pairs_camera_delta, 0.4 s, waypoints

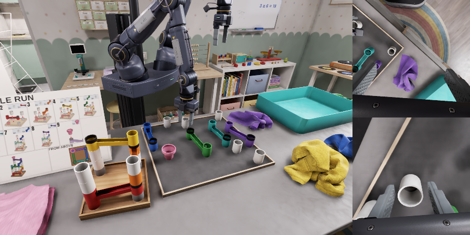R 47 17 917, -1 87 50, 83 29 -47, 53. L 223 -386 914, -1 87 50, 56 -41 72, 110. Base. Camera 1298, 1 -87 -50

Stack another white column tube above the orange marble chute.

R: position x=+0 y=+3 z=+1 rotation rx=+0.0 ry=+0.0 rz=-0.1 grip=-22 | L: position x=+0 y=+0 z=+0 | base forward=+0 left=+0 turn_left=+0.0
